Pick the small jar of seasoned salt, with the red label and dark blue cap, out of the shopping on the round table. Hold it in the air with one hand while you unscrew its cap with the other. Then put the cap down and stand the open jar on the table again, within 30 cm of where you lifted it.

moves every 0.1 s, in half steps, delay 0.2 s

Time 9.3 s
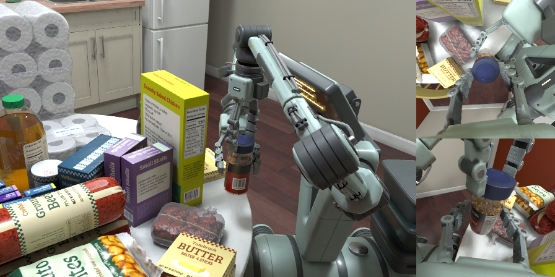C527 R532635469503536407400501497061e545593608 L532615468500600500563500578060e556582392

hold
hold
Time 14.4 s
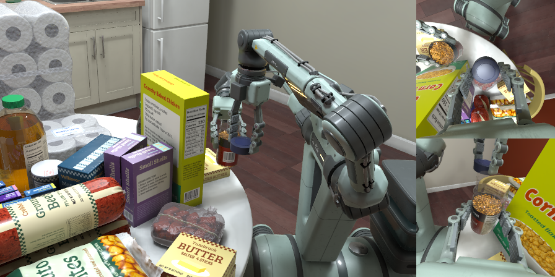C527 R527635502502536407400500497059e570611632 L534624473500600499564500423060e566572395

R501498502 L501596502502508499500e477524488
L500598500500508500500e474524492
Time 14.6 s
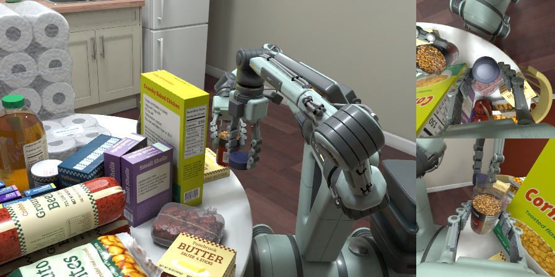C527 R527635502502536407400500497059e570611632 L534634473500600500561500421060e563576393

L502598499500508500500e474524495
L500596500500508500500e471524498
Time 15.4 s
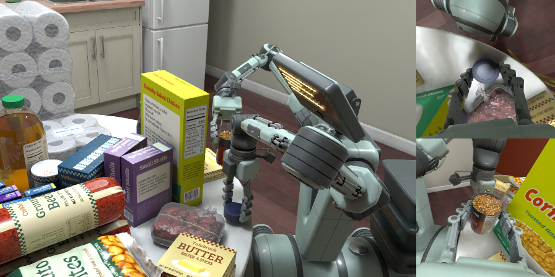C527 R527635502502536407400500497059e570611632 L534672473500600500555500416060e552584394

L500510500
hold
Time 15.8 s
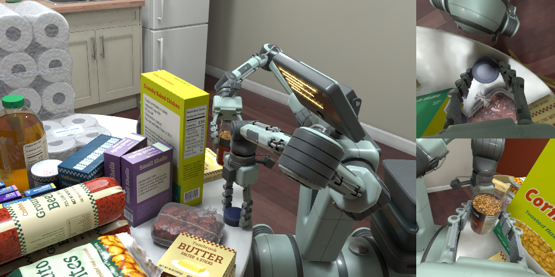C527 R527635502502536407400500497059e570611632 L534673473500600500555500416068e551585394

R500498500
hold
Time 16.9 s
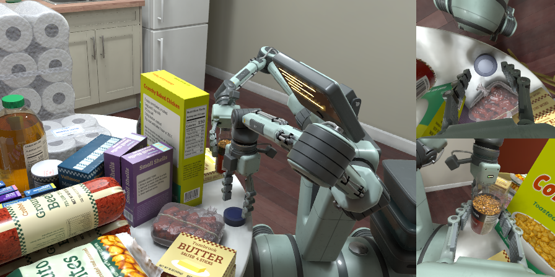C527 R527646502503535407400500497059e568616632 L534659473499600500555500416073e557581392

R501552502 L500412500e519482505
R500538500 L500432500e513486506
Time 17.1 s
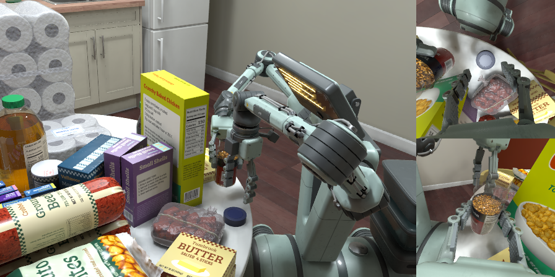C527 R527654502502535406400500497059e566618632 L534648473499600500555501416073e561578392

R500524500 L500462500
R498514501 L500488500
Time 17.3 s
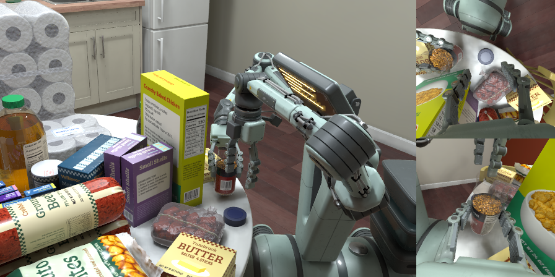C527 R527660502502535406400500497059e565619632 L534639473499600500555500416073e562577393

R498506501
hold
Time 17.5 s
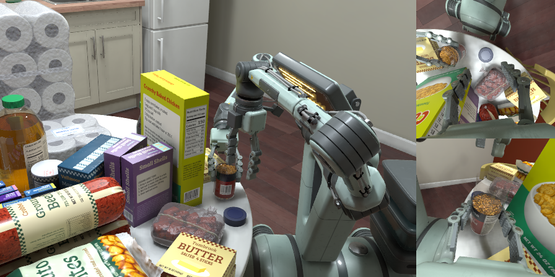C527 R527662502503535407400500497059e564620632 L534636473500600500555500416073e563577393

hold
hold
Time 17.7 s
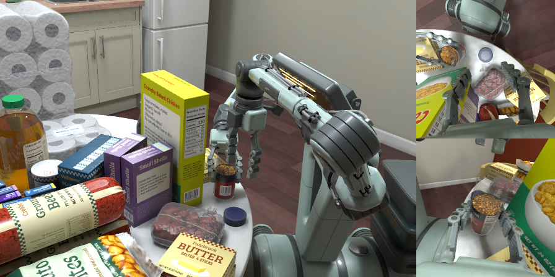C527 R527662502503535406400501498059e564620632 L534636473500600500555500416073e563576393

R500500500500500500500
hold
hold
L500500500
R500500500500500500523
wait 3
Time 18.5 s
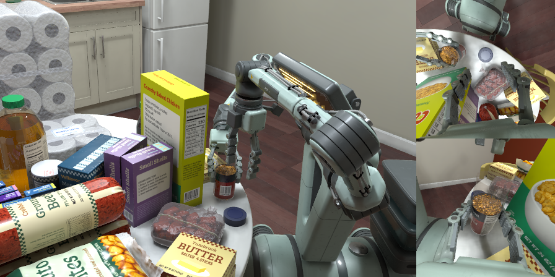C527 R527662502503535407400501498059e564620632 L534636473500600500555500416073e563576393

hold
hold
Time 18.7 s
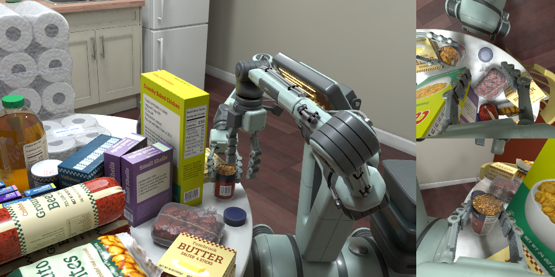C527 R527662502503535407400501497068e564620632 L534636473500600500555500416073e563576393

hold
hold
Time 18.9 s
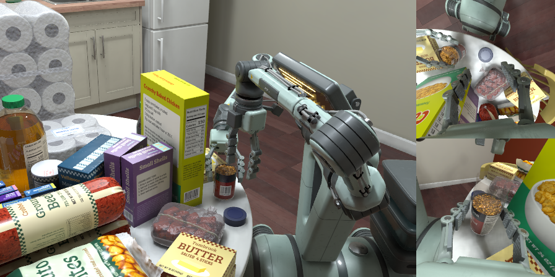C527 R527662502503535407400501497083e564620632 L534636473500600500555500416073e563576393

hold
R500492519501500502500
R500480539e549524524
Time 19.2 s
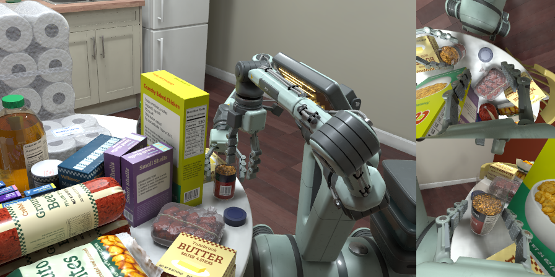C527 R527662502503535407400501497083e564620632 L534636473500600500555500416073e563576393

R501468560e568544529
R499462573
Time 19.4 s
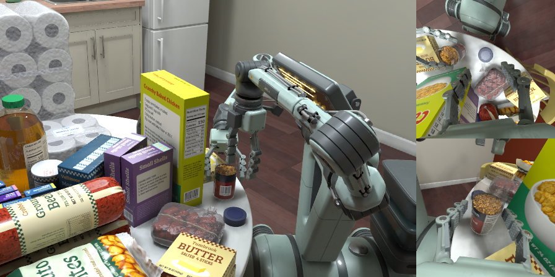C527 R527661505502536407400500498083e570622635 L534636473500600500555500416073e563576393

R497462569
R499468557
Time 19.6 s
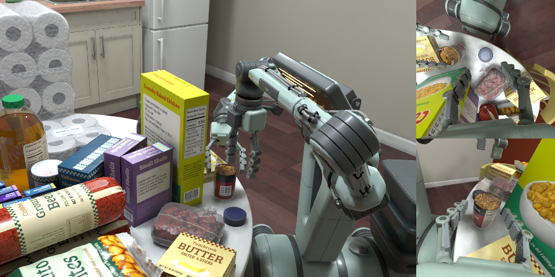C527 R527657512502536407400500498083e578627638 L534636473500600500555500416073e563576393

R499480533
R500492512
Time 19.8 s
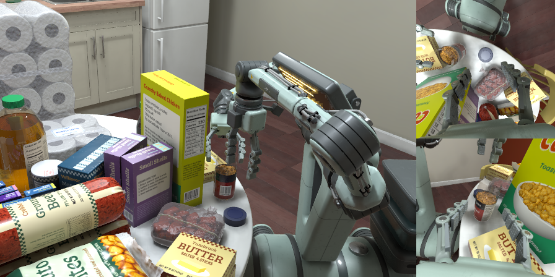C527 R527653519502536407400500498083e584630639 L534636473500600500555500416073e563576393

hold
hold
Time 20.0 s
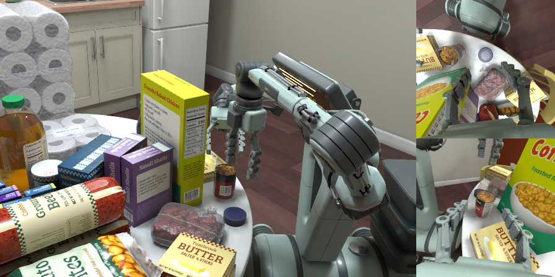C527 R527651522502536407400500498083e586631639 L534636473500600500555500416073e563576393

hold
hold
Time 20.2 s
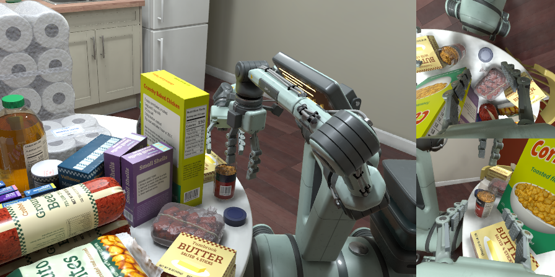C527 R527651522502536407400500498083e586631639 L534636473500600500555500416073e563576393

hold
hold
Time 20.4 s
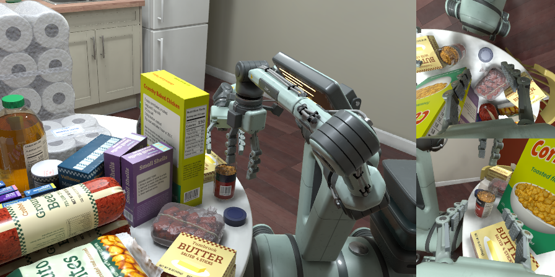C527 R527651522502536407400500498083e585631639 L534636473500600500555500416073e563576393

hold
hold
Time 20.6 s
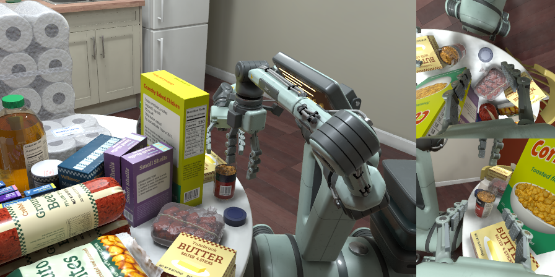C527 R527651522502536407400500498083e585631639 L534636473500600500555500416073e563576393

hold
hold
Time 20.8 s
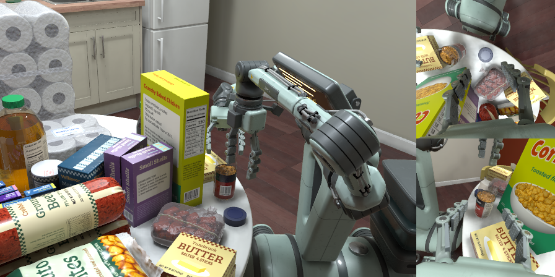C527 R527651522502536407400500498083e585631639 L534636473500600500555500416073e563576393

done
